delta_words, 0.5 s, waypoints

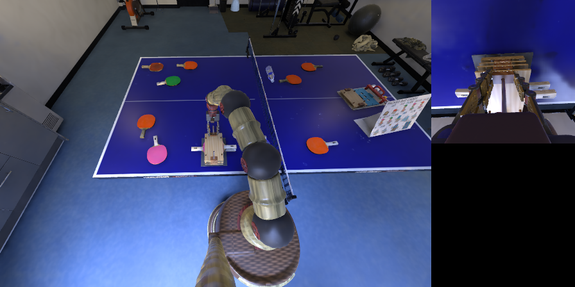R -15 922 616, 1 96 -30, 100 -1 3, 49. Base. Head -3 60. Camera 1038, 0 87 49, 100 0 0

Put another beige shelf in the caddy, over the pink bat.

R down 5 tipaway 0 close 9 B500500500
